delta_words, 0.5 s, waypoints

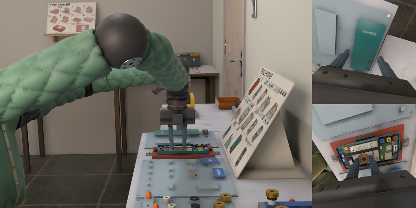R 61 413 1444, 0 100 0, 100 0 -3, 29. L 75 402 1696, 0 100 0, -1 0 100, 84. Camera 1269, 0 19 98, 100 3 0

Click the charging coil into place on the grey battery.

R down 2 tipaway 0 close 29
